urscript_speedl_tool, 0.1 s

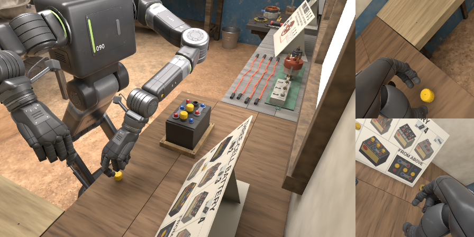R -259 433 422, 0 100 0, 81 0 -59, 20, tips 15 22 124, 15 72 126, 6 44 74, -10 41 66, -21 39 59. L -176 612 554, 0 100 0, 68 0 74, 40, tips 15 -19 124, 24 -74 125, 6 -75 125, -10 -41 66, -21 -39 59. Base. Camera 671, 1 61 80, 100 -2 0

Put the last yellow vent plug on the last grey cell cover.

speedl(in_tool([0.000, 0.000, 0.000, 0.00, 0.00, 0.00]), a=5) # right
rq_move(201) # right
set_thumb([0.000, 0.000, 0.000]) # right
set_index([0.000, 0.000, 0.000]) # right
set_middle([0.000, 0.000, 0.000]) # right
set_ring([0.000, 0.000, 0.000]) # right
set_little([0.000, 0.000, 0.000]) # right
speedl(in_tool([0.009, -0.012, 0.075, 0.00, 0.00, 0.00]), a=5) # left
rq_move(148) # left
set_thumb([0.000, 0.000, 0.000]) # left
set_index([0.000, 0.000, 0.000]) # left
set_middle([0.000, 0.000, 0.000]) # left
set_ring([0.000, 0.000, 0.000]) # left
set_little([0.000, 0.000, 0.000]) # left
set_base([0.000, 0.000, 0.00])
